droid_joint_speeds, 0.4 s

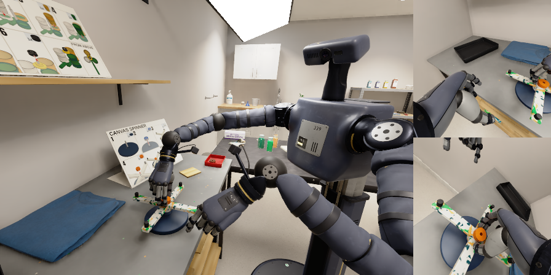R joints 80 28 -86 67 99 -52 -30, 652 -81 90, 0 0 -100, 45 89 0, 39, tips 15 20 124, 23 73 125, 6 74 125, -10 40 66, -22 39 59. L joints 39 37 -35 117 33 -82 77, 569 141 152, 17 -47 -87, -94 -34 0, 55, tips 15 1 125, 15 -94 125, 6 -44 74, -10 -40 66, -22 -39 60. Torso joints 714. Camera 694 555 512, -28 -92 -28, -96 28 2

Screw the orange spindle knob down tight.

[-0.06, -0.50, 0.41, -1.04, 0.38, -1.01, -1.78, 0.86, 0.000, 0.014, 0.000, 0.000, -0.016, 0.000, 0.000, -0.016, 0.000, 0.000, 0.000, 0.000, 0.000, 0.000, 0.000, 0.01, 0.00, 0.00, 0.01, 0.00, -0.01, 0.00, 0.43, 0.000, 0.000, 0.000, 0.000, 0.000, 0.000, 0.000, 0.000, 0.000, 0.000, 0.000, 0.000, 0.000, 0.000, 0.000, -0.001]
